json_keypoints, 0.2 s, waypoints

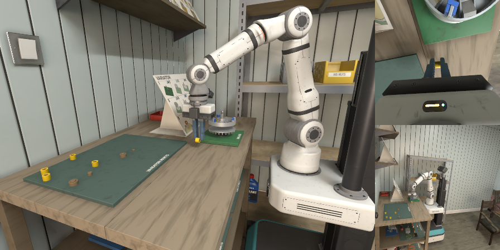R 428 223 884, -1 -2 -100, -99 11 0, 14. Base. Camera 200 888 1117, 37 -89 -26, -93 -38 -2
{"arm": {"points": [428.9, 225.9, 1004.0, 444.9, 221.1, 883.9, 411.5, 224.9, 884.1]}, "base": [0.0, 0.0, 0.000]}

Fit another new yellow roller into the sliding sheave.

{"arm": {"points": [415.0, 217.9, 1041.1, 430.9, 197.5, 922.8, 399.0, 200.0, 922.4]}}
